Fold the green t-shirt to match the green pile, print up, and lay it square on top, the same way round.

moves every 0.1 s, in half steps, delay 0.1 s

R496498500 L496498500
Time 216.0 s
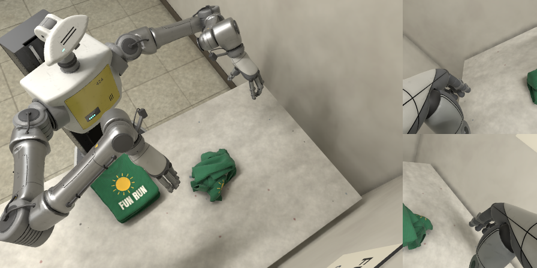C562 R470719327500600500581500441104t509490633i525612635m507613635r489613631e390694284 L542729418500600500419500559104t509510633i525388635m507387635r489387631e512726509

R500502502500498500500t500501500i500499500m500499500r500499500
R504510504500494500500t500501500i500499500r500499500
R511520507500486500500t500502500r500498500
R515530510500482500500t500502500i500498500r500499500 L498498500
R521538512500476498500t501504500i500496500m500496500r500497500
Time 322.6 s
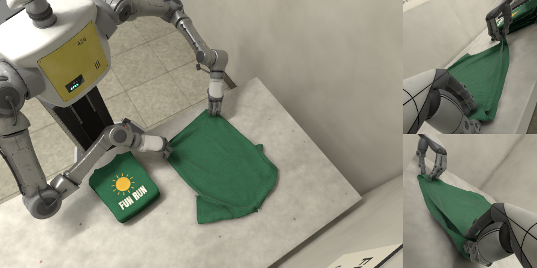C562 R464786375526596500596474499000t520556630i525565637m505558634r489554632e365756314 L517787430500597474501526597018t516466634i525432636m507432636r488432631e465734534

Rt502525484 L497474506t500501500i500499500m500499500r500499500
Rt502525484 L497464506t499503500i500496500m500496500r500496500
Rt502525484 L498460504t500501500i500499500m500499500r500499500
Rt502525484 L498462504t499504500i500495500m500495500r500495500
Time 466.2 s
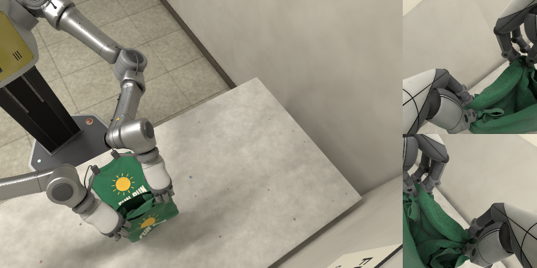C562 R441736289512599492579486440000t519550632i528562636m508564637r489554632e326685301 L469734313507599488452514587000t519449631i525436636m507438637r489446632e437709427

Rt504532481 Lt504470482
Rt504532481 Lt504470482
Rt504532481 Lt504470482
Rt504532481 Lt504470482
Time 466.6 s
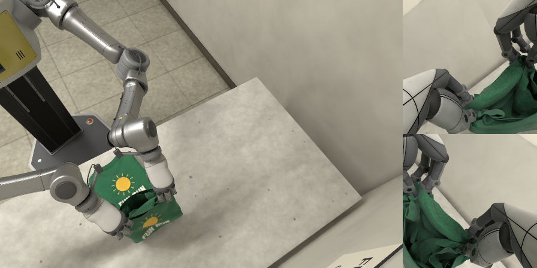C562 R442736290511599491579486440000t519550632i528562636m508564637r489554632e326685300 L471734314507599488452514587000t519449631i525436636m507438637r489446632e438709427

Rt504532481 Lt504470482
Rt504532481 Lt504470482
Rt504532481 Lt504470482
Rt504532481 Lt504470482
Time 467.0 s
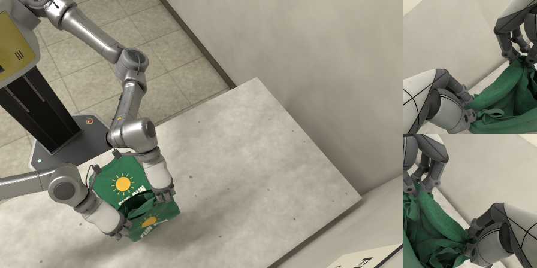C562 R442736289511599492579486440000t519550632i528562636m508564637r489554632e326685300 L470734314507599488452514587000t519449631i525436636m507438637r489446632e437709427

Rt504532481 Lt504470482
Rt504532481 Lt504470482
Rt504532481 Lt504470482
Rt504532481 Lt504470482
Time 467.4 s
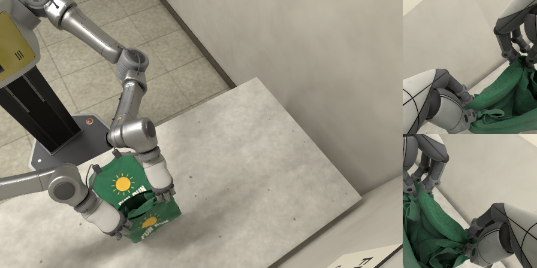C562 R442736289511599492579486440000t519550632i528562636m508564637r489554632e326685300 L470734314507599488452514587000t519449631i525436636m507438637r489446632e438709427

Rt504532481 Lt504470482
Rt504532481 Lt504470482
Rt504532481 Lt504470482
Rt504532481 Lt504470482
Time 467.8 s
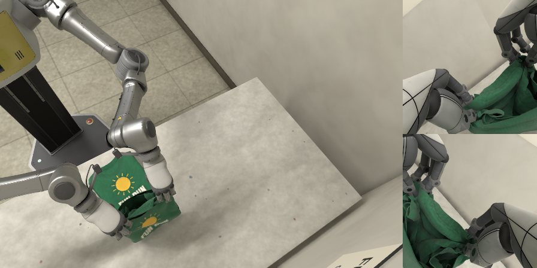C562 R442736289511599492579486440000t519550632i528562636m508564637r489554632e326685300 L470734314507599488452514587000t519449631i525436636m507438637r489446632e438709427

Rt504532481 Lt504470482
Rt504532481 Lt504470482
Rt504532481 Lt504470482
Rt504532481 Lt504470482
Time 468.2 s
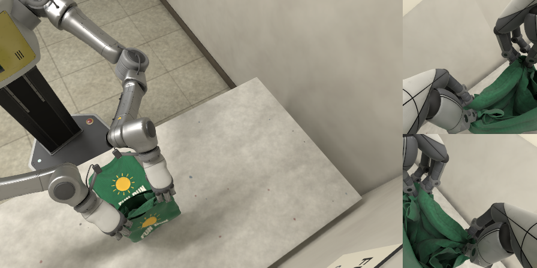C562 R442736289511599492579486440000t519550632i528562636m508564637r489554632e326685300 L470734314507599488452514587000t519449631i525436636m507438637r489446632e438709427

Rt504532481 L498498504t504470482
R493498505t504532481 L495498508t504470482
R489498511t504532481 L491500511t504470482
R484500518t504532481 L484502516t504470482
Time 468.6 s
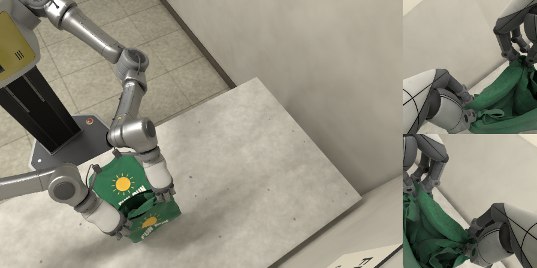C562 R441736290511599491579486440000t519550632i528562636m508564637r489554632e325685300 L470734315507599488452514587000t519449631i525436636m507438637r489446632e438709428

R482500522t504532481 L480504522t504470482
R477502528t504532481 L477506526t504470482
R473504529t504532481 L477506530498500500500t504470482
R473506529498500500500t504532481 L475508529t504470482
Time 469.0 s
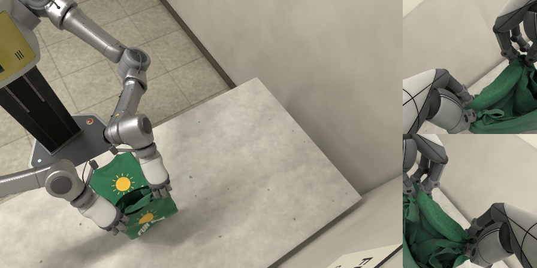C562 R438736294512599491579485440000t519550632i528562636m508564637r489554632e323686299 L466735318507599487452514587000t519449631i525436636m507438637r489446632e438713432

R475504529t504532481 L475508529t504470482
R475504529t504532481 L475508527500500500500t504470482
R475506527500500498500t504532481 L477508528t504470482
R477506526t504532481e490506497 L477506528498500500500t504470482
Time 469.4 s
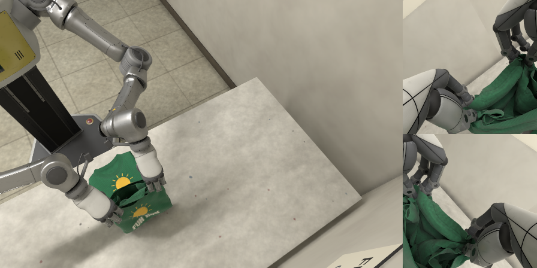C562 R433738300512599490579485440000t519550632i528562636m508564637r489554632e319688298 L462737324507599486452515587000t519449631i525436636m507438637r489446632e439718438

R477506526t504532481e490504497 L475508527t504470482
R477506528498498500500t504532481e490506497 L477506528498500498500t504470482
R477508528t504532481e494512499 L479508528t504470482
R479508526500500498500t504532481e494510499 L479506526t504470482
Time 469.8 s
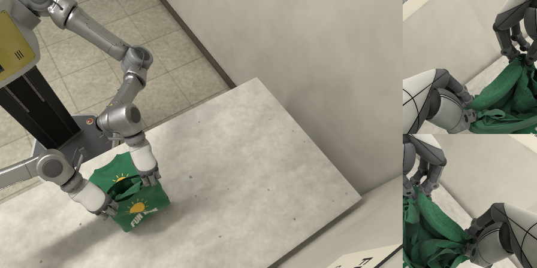C562 R428739305513599490579483441000t519550632i528562636m508564637r489554632e316689297 L457739329508599485452517586000t519449631i525436636m507438637r489446632e439722443

R479508526500502498500t504532481 L479508526498500500500t504470482
R479508526t504532481 L479510526t504470482
R479508526498500500500t504532481 L479510526t504470482
R479510526t504532481 L479510524500500500500t504470482
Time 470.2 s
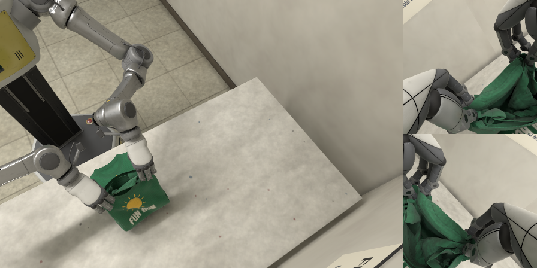C562 R424741310514598489578482441000t519550632i528562636m508564637r489554632e314691296 L453741334509598484452519586000t519449631i525436636m507438637r489446632e438726448

R479512526498500498500t504532481 L479510524498500498500t504470482
R481512524t504532481 L481510524t504470482
R481514524498500498500t504532481 L479514526498500500500t504470482
R479516524t504532481 L479514524498500500500t504470482
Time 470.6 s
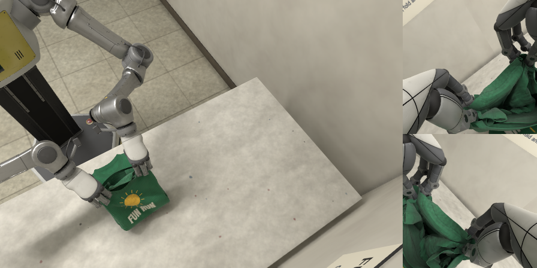C562 R420744315516598488578480441000t519550632i528562636m508564637r489554632e312694296 L449744339510598483452520586000t519449631i525436636m507438637r489446632e437730453

R479516524498500498500t504532481 L479518524498500500500t504470482
R479518524t504532481 L481516524498500498500t504470482e495514524
R481518524498500498500t504532481 L481518524498500498500t504470482
R481516524t504532481e496514502 L482516522t504470482
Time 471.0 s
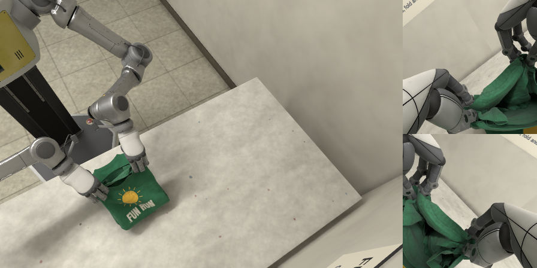C562 R416748319517598487578479441000t519550632i528562636m508564637r489554632e310699296 L445747344511598481452522585000t519449631i525436636m507438637r489446632e435734458

R482518522498500498500t504532481e494514501 L480518522498500500500t504470482
R482516520498500498500t504532481e496516504 L482516522t504470482
R482516522498500498500t504532481e494520503 L482518522498502500500t504470482
R482516522498500498500t504532481e496518504 L484516520496502498500t504470482
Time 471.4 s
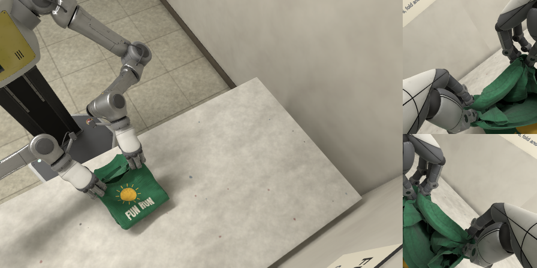C562 R413752324519597486578476441000t519550632i528562636m508564637r489554632e309702297 L442751348511597480452523585000t519449631i525436636m507438637r489446632e433737463

R482516520t504532481 L482516520t504470482
R484514520498500498500t504532481 L482514520t504470482
R484514518t504532481 L484516520498500500500t504470482
R484516518t504532481 L484516518t504470482
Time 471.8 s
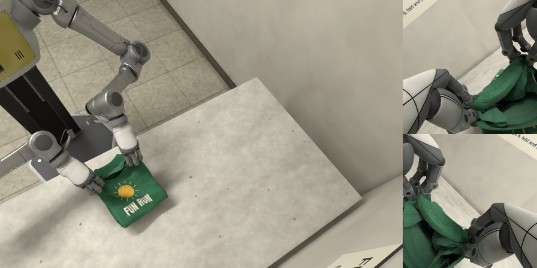C562 R410755328520597485577475442000t519550632i528562636m508564637r489554632e308706298 L438755352512597478453525585000t519449631i525436636m507438637r489446632e431741468

R484516518498500498500t504532481 L484516518t504470482
R486512517t504532481 L486514517498500498500t504470482
R486512515t504532481 L488512515t504470482
R491508511t504532481 L491506511t504470482
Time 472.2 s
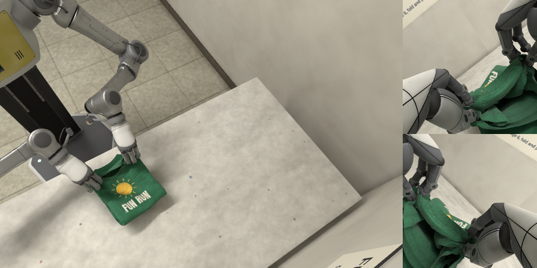C562 R407758331521596484577473442000t519550632i528562636m508564637r489554632e307710299 L436758356513596477454527584000t519449631i525436636m507438637r489446632e428744472

R493506507t504532481 L493506507t504470482
Rt504532481 L496502504t504470482
Rt504532481 Lt504470482
R498498502500500498500t504532481 Lt504470482
